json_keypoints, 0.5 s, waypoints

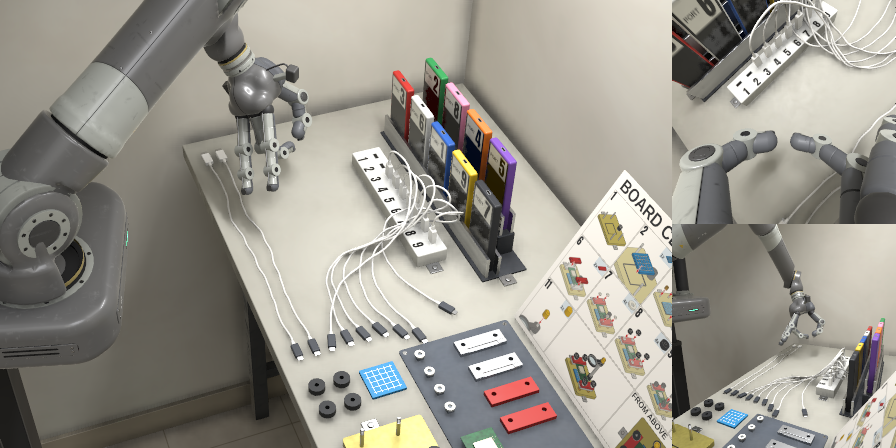R 426 466 100, 50 -15 -85, -51 -85 -15, 15, tips 0 -20 158, 30 123 158, 0 18 160, -30 125 157. Base. Camera 361 -1024 1251, 7 74 -67, 100 -9 1
{"arm": {"points": [365.3, 484.4, 202.3, 434.4, 481.1, 102.8, 416.8, 451.6, 97.6], "thumb": [0.0, -20.3, 157.9], "index": [30.3, 123.3, 158.3], "middle": [0.0, 17.9, 159.9], "ring": [-30.3, 124.7, 156.9]}, "base": [0.0, 0.0, 0.000]}

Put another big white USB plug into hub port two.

{"arm": {"points": [320.8, 530.0, 204.1, 344.7, 531.8, 85.2, 315.8, 512.1, 84.3], "thumb": [0.0, -20.9, 158.3], "index": [30.3, 125.9, 156.5], "middle": [0.0, 18.6, 159.7], "ring": [-30.3, 124.7, 157.0]}}
